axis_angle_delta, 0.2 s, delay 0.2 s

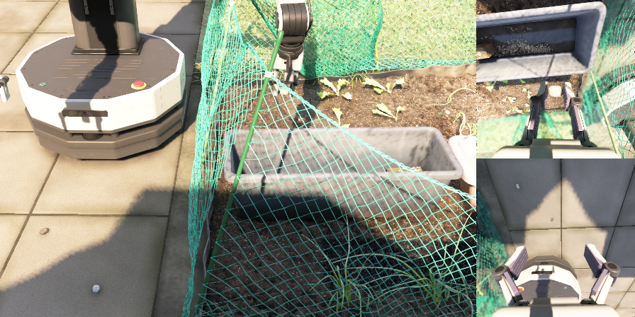R 642 -105 467, 0 0 -100, 0 -100 0, 96. L 441 591 393, -24 -2 -97, -8 -100 4, 27. Camera 1712 480 1081, -81 -1 -58, -1 100 1

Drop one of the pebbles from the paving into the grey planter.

right position: 0.0 0.0 0.0; rotation: 0.95 0.32 -0.05 0.1
left position: 0.2 0.1 -9.1; rotation: 0.33 -0.34 0.88 6.3; gripper: 0.0
